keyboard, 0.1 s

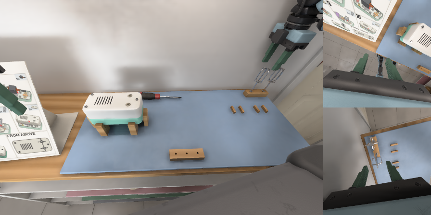R 426 245 455, 0 100 -1, 4 -1 -100, 52. L -334 199 168, 0 100 0, 97 0 26, 50. Base. Head -15 48. Camera 428, 0 74 67, 100 0 0

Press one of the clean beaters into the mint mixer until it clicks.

R> f7
